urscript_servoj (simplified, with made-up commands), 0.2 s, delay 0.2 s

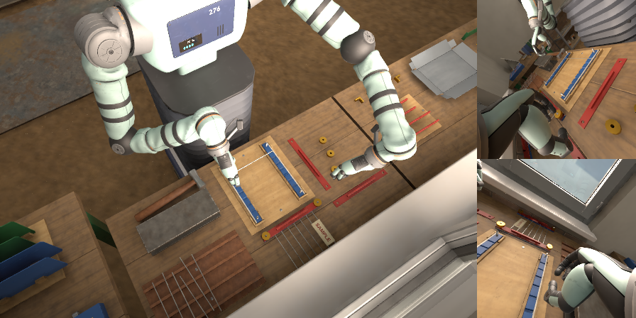R joints 18 19 -41 126 33 -118 110, 394 -79 109, 6 22 -97, 95 -31 -1, 5, tips 15 27 90, 15 52 92, 5 37 62. L joints 63 40 -53 50 135 -93 -63, 558 204 98, 0 0 -100, 21 98 0, 19, tips 14 -17 91, 14 -61 92, 5 -36 62. Torso joints 252. Base. Camera 709 -263 1001, -37 22 -90, 52 85 0
right: servoj([0.3204, 0.3349, -0.7079, 2.2030, 0.5677, -2.0673, 1.9208])
right: rq_move(240)
right: set_thumb([0.015, 0.027, 0.090])
right: set_index([0.015, 0.052, 0.092])
right: set_middle([0.005, 0.037, 0.062])
left: servoj([1.0948, 0.6916, -0.9335, 0.8733, 2.3486, -1.6189, -1.1035])
left: rq_move(195)
left: set_thumb([0.014, -0.017, 0.091])
left: set_index([0.014, -0.061, 0.092])
left: set_middle([0.005, -0.036, 0.062])
set_torso([0.252])
set_base([0.000, 0.000, 0.0000])

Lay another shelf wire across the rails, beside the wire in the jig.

right: servoj([0.3256, 0.2634, -0.5266, 2.0940, 0.5329, -2.1747, 2.0308])
right: rq_move(239)
left: set_thumb([0.014, -0.016, 0.091])
set_base([0.000, 0.000, 0.0002])
